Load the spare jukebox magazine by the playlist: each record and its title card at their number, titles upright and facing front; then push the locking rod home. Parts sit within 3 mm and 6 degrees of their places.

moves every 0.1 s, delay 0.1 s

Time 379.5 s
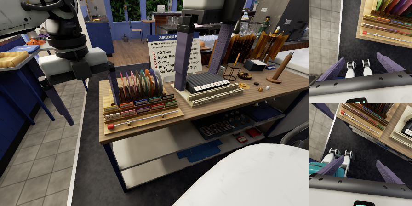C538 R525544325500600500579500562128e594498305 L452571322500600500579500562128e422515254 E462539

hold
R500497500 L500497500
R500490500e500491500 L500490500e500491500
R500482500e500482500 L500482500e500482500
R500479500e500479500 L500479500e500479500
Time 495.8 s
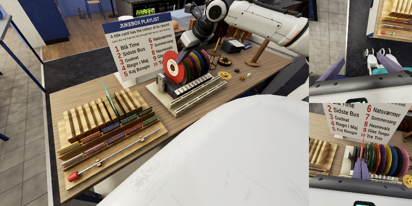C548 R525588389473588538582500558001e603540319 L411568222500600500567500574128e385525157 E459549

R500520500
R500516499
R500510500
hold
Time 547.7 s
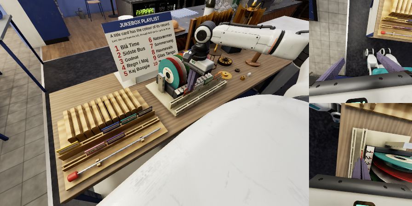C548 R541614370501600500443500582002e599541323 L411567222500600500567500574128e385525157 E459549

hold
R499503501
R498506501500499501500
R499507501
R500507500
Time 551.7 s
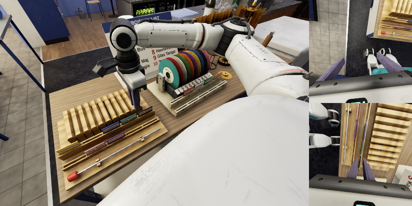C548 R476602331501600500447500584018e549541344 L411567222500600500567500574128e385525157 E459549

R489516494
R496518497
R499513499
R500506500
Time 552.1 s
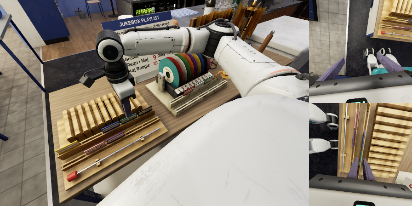C548 R469608327500600500447500585018e542544344 L411566222500600500567500574128e385525157 E459549

hold
hold
R500508500
R500516500
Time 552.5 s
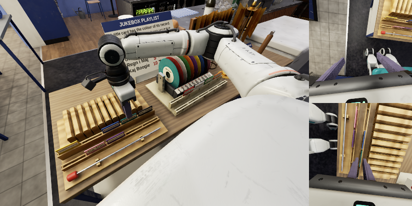C548 R469610327500600500447500585018e543544344 L411566222500600500567500574128e385525157 E459549

R500519501
R499517500
R500509500
R500503500
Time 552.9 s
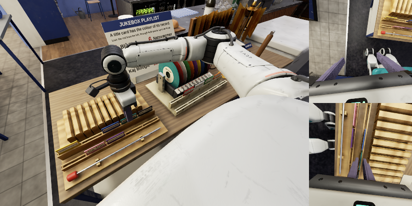C548 R469617327500600500447500585018e542548344 L411566222500600500567500574128e385525157 E459549

hold
R500500500500500500482
hold
hold
hold
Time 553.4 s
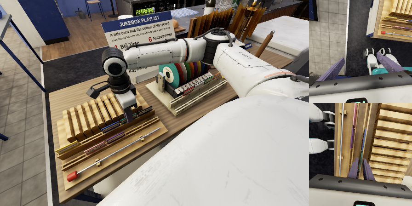C548 R469618327500600500447500585018e543548344 L411566222500600500567500574128e385525157 E459549

hold
hold
R500498500
R500491500
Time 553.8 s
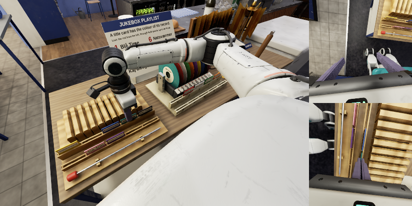C548 R469618327500600500447500585002e543548344 L411566222500600500567500574128e385525157 E459549

R500482500
R502475501
R507472504
R519479511
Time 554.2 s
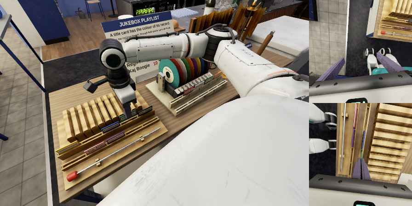C548 R469611327500600500447500585002e543545344 L411566222500600500567500574128e385525157 E459549

R531488517e533491499
R539494522500499500500
R543497524
R544499524500498499500
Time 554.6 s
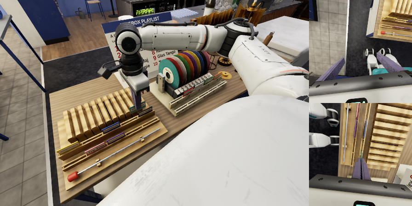C548 R482605334499600500446500584002e557543343 L411567223500600500567500574128e385525157 E459549

R544498525
R544497525500499499500
R544497525500499500500
R544498525500499500500
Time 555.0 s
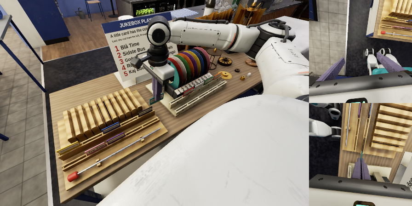C548 R499604344500600500445500583002e576542338 L411567222500600500567500574128e385525157 E459549

R543499524500499499500
R536502520501499499500
R528507516501499499500
R518514511
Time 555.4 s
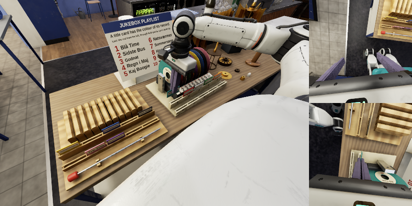C548 R520604356500600500443500582002e590542330 L411567222500600500567500574128e385525157 E459549

R509521505
R502521502
R500518500
R500510500
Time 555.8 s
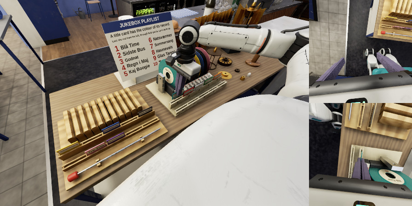C548 R525611359501600500443500582002e593542328 L411567222500600500567500574128e385525157 E459549

R500503500
hold
hold
R500503500
R500507500
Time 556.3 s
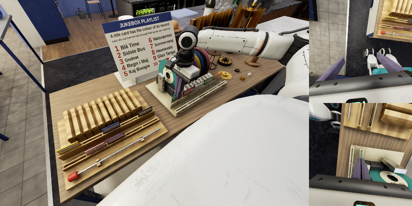C548 R525615359500600500443500582002e593543328 L411567222500600500567500574128e385525157 E459549

R500508500
R500506500
R500506500
R500506500
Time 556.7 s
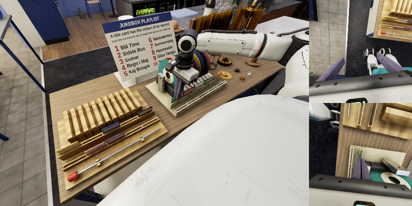C548 R525617359500600500443500582002e593543328 L411567222500600500567500574128e385525157 E459549

hold
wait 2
R500500500500500500511
hold
hold
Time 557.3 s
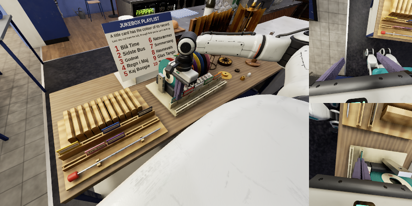C548 R525619359500600500443500582002e593544328 L411567222500600500567500574128e385525157 E459549

hold
hold
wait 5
R500495500
R500486500
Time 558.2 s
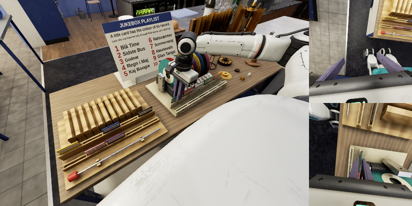C548 R525619359500600500443500582013e593544328 L411567222500600500567500574128e385525157 E459549

R498477498500500500505
R494470495
R484474489
R470485478e483496512 Le500501500
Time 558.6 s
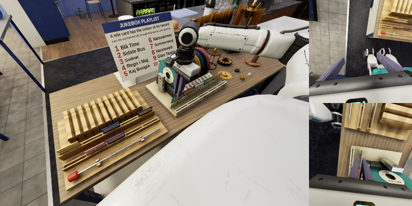C548 R524610358500600500442500582018e593542328 L411567222500600500567500574128e385525157 E459549

R461494471
R458497469500501500500
R457499468
R457498469499501501500
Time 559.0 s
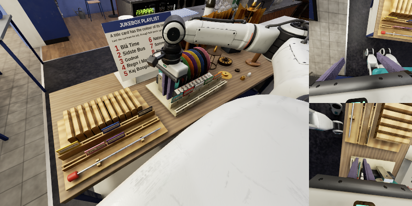C548 R508605346501600501443500582018e582541335 L411567222500600500567500574128e385525157 E459549

R457498468
R457498468499501500500
R457498468e452498511
R457498469500501501500
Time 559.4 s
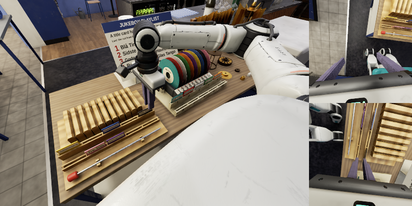C548 R489604332501600500444500583018e563543342 L411567222500600500567500574128e385525157 E459549

R457498469500501501500
R457498468
R457498468
R457498469500501501500e449496492
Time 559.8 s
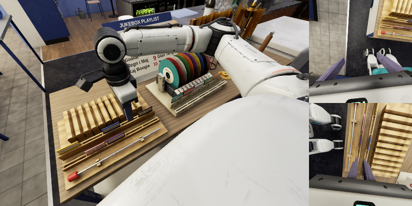C548 R470603318501600500445500584018e539542344 L411567222500600500567500574128e385525157 E459549

R457498469
R458498468500501501500
R462501472
R471507479
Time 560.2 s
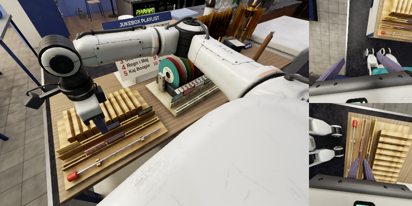C548 R453602305501600500446500584018e517541338 L411567222500600500567500574128e385525157 E459549

R482515486
R490522493
R496524498
R499522500
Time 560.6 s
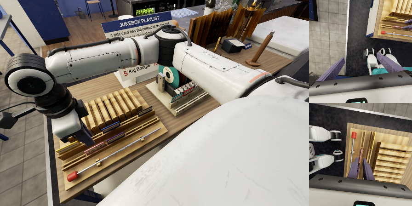C548 R442607297500600500447500585018e507544333 L411567222500600500567500574128e385525157 E459549

R500515500
R500506500
hold
R500500500
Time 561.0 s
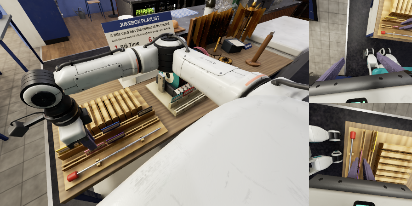C548 R441615296500600500447500585018e507548333 L411567222500600500567500574128e385525157 E459549

hold
R500503500
R500508500
R500512500500501499500
R500513500e499502499
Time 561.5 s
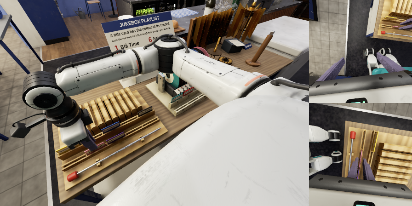C548 R441616296500600500447500585018e507549333 L411567222500600500567500574128e385525157 E459549

R500513500
R500512500
R500509500
hold
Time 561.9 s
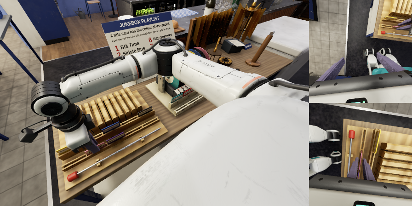C548 R441623296501600500447500585018e506551333 L411567222500600500567500574128e385525157 E459549

R500500500
R500500500500500500482
hold
hold
hold
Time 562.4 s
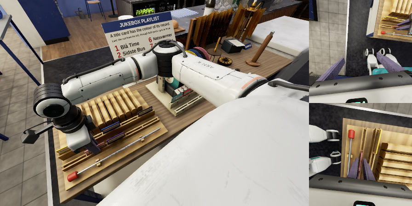C548 R441623296501600500447500585018e507551332 L411567222500600500567500574128e385525157 E459549

hold
hold
R500498500
R500490500
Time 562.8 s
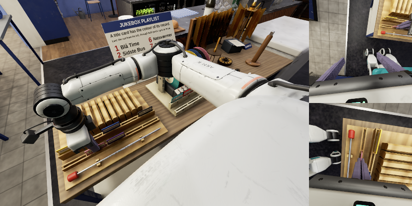C548 R441623296501600500447500585002e507551332 L411567222500600500567500574128e385525157 E459549

R500481500
R500471500
R502466501
R510470506
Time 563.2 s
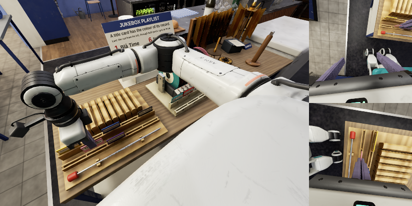C548 R441613297500600500447500585002e507548333 L411567222500600500567500574128e385525157 E459549

R520479513
R532490520
R541497526e544496518
R545499528499499500500
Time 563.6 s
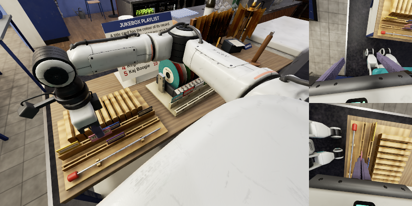C548 R450606302500600500447500585002e516543338 L411567222500600500567500574128e385525157 E459549

R545499528
R545499528
R544500528
R544500528
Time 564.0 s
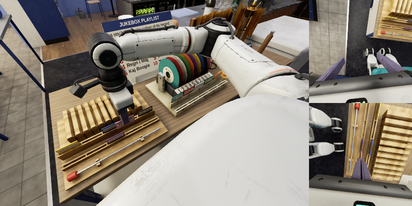C548 R472604316499600499447500585002e539542344 L411566222500600500567500574128e385525157 E459549

R544499528500499499500e552495496
R545499528
R544499528
R544499528
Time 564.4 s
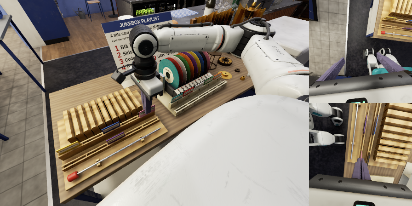C548 R492605329500600499446501584002e563542342 L411567222500600500567500574128e385525157 E459549

R545499528501499499500
R545500528
R544499528
R544499528
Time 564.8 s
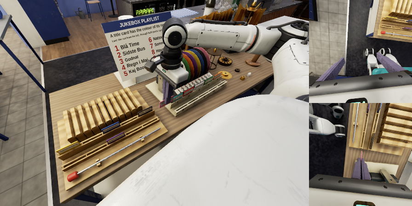C548 R512604341500600499445500583002e584542334 L411567222500600500567500574128e385525157 E459549

R544499528
R545499528
R545499528500499500500
R544499528
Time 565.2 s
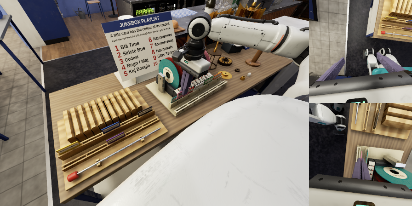C548 R532604354500600499445501583002e598540324 L411567222500600500567500574128e385525157 E459549

R544499528
R544499529501500499500
R544499529501499499500
R544500528
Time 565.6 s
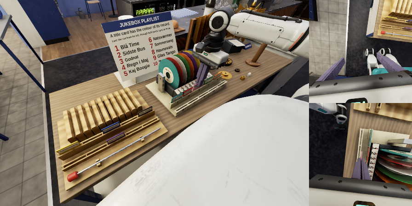C548 R551603367500600499444501583002e605539316 L411567222500600500567500574128e385525157 E459549

R544500528
R545499528
R545498528
R544499528501499499500
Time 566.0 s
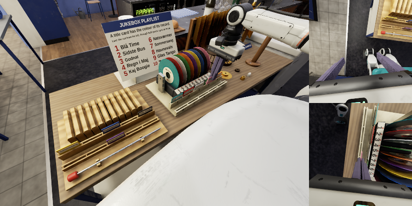C548 R571603380500600499444501583002e607539314 L411567222500600500567500574128e385525157 E459549

R543500528
R542501528
R538503525
R527509518
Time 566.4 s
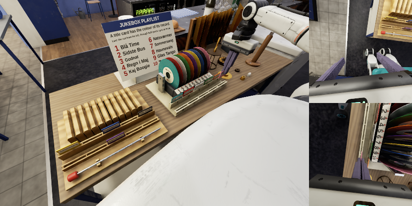C548 R590603392499600499443501582002e604539318 L411567222500600500567500574128e385525157 E459549

R515516511
R506524505
R502528501
R500525500
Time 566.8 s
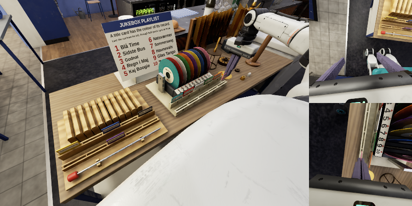C548 R597612396500600499443501582002e601541321 L411567222500600500567500574128e385525157 E459549

R499519500
R499511500
hold
hold
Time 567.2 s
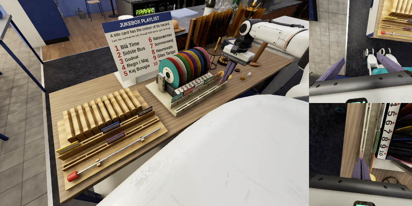C548 R597619396500600500443500582002e601541321 L411567222500600500567500574128e385525157 E459549

hold
R500503501500499500500
R499506502
R499507501
R500506500
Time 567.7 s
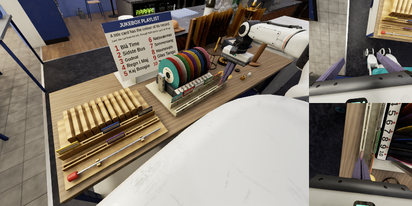C548 R596620396500600500442500581002e600542322 L411567222500600500567500574128e385525157 E459549

R500506500
R500506500
hold
hold
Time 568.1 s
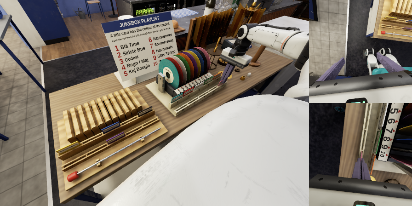C548 R596623396500600500442501582002e600542322 L411567222500600500567500574128e385525157 E459549

hold
R500500500500500500511
hold
hold
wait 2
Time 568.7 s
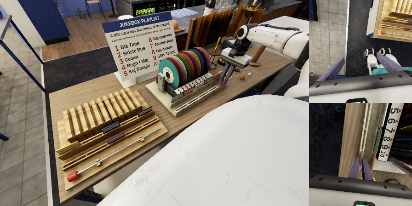C548 R596623396500600500442500582013e600542322 L411567222500600500567500574128e385525157 E459549

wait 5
R500495500
R500487500
R500476500
R499466500
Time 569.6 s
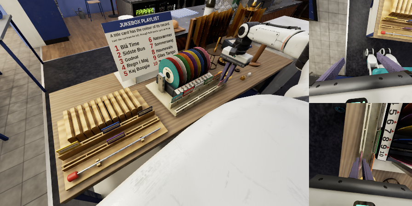C548 R596620396500600500442500581013e600542322 L411567222500600500567500574128e385525157 E459549

R493466496500500500505
R482475490
R471485485
R461493480500501500500
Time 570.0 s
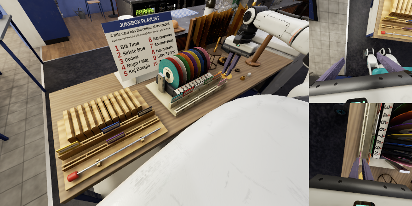C548 R592607394500600500442500581013e603540319 L411567222500600500567500574128e385525157 E459549

R455498476
R454499475499501501500
R454499476
R454499476
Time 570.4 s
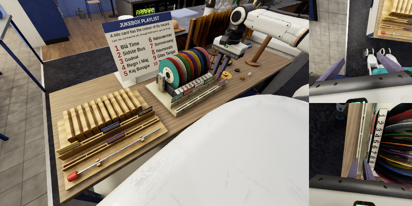C548 R574605384501600501443500582018e606538316 L411567222500600500567500574128e385525157 E459549

R454499476499501501500
R454498476
R454498476
R454499475
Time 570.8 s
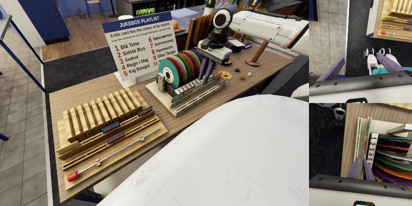C548 R553604373500600501444500583018e604539318 L411567222500600500567500574128e385525157 E459549

R454499476499501500500
R454499476
R454499476
R454498476499501501500e476503519 Le500500501
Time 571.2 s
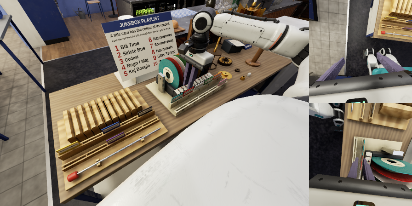C548 R535603364501600500445500583018e597542325 L411567222500600500567500574128e385525157 E459549

R454498476
R454498476
R455499476
R455499476500501500500
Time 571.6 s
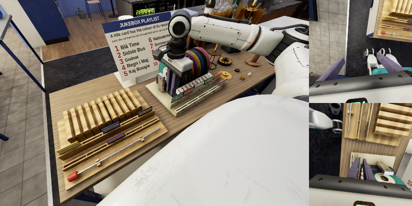C548 R512603351500600500446500584018e585544334 L411567222500600500567500574128e385525157 E459549

R455499477
R457501478
R466506482e470503509
R479512488
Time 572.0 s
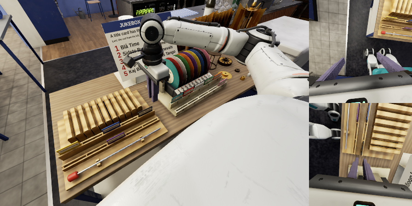C548 R493603341501600500447500585018e566547341 L411567222500600500567500574128e385525157 E459549

R489516494500501501500
R495518498
R498514499
hold
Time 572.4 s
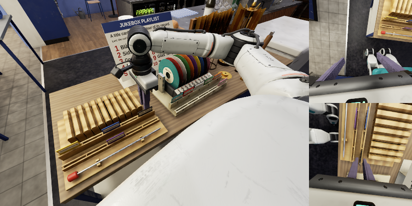C548 R486609337500600500447500585018e561549342 L411567222500600500567500574128e385525157 E459549

hold
hold
R500500500
R500502500
R500508500
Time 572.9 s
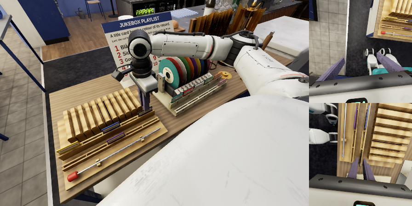C548 R486611337500600500447500585018e561550342 L411567222500600500567500574128e385525157 E459549

R500515501
R500518501500499500500
R500517500
R500510500
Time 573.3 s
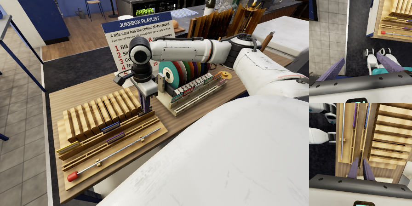C548 R486615338500600500447500585018e561552342 L411567222500600500567500574128e385525157 E459549

hold
hold
R500500500500500500482
hold
hold
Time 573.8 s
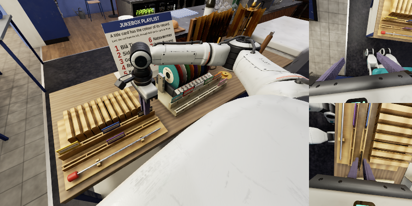C548 R486619338500600500447500584018e561553341 L411567222500600500567500574128e385525157 E459549

hold
R500498500
R500491500
R500482500
